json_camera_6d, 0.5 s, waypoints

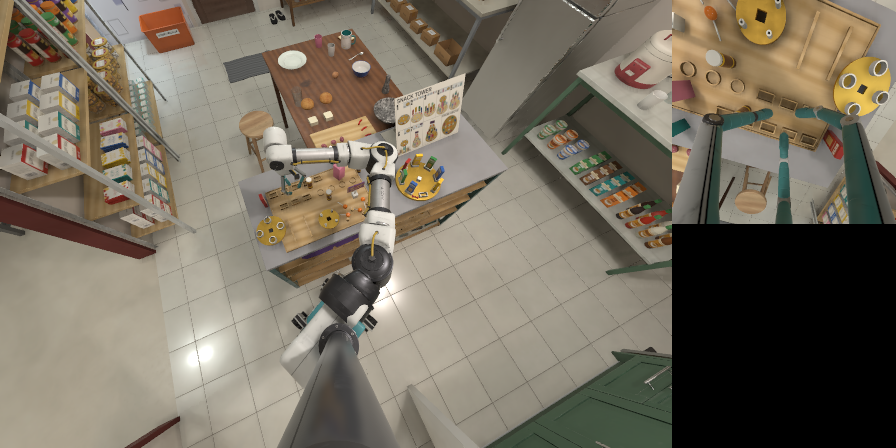R -199 -168 1032, 3 38 92, -97 22 -6, 40, tips 0 -26 199, 23 13 199, -23 13 199. Base. Head -50 68. Camera 1043, 0 -37 -93
{"arm": {"position": [-0.199, -0.168, 1.032], "rotation": [0.228, 0.897, -0.380, -0.973, 0.221, -0.062], "gripper": 0.040, "thumb": [0.000, -0.026, 0.199], "index": [0.023, 0.013, 0.199], "middle": [-0.023, 0.013, 0.199]}, "base": [0.000, 0.000, 0.000], "head": [-0.865, 1.186]}

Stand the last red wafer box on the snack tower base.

{"arm": {"position": [-0.364, -0.144, 1.046], "rotation": [0.431, 0.837, -0.336, -0.902, 0.402, -0.157], "gripper": 0.040, "thumb": [0.000, -0.027, 0.199], "index": [0.023, 0.013, 0.199], "middle": [-0.023, 0.013, 0.199]}, "base": [0.000, 0.000, 0.000], "head": [-0.864, 1.186]}
